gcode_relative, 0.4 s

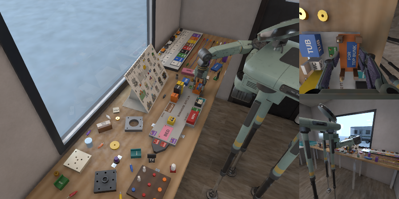R 529 -15 853, 0 0 -100, -94 -34 0, 51. Base. Camera -72 1039 1814, 53 -50 -69, -69 -72 0

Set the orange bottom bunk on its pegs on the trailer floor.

G91 G1 X-0.4 Y0.2 Z-5.7 A0.0 B0.0 C0.0 S43.1
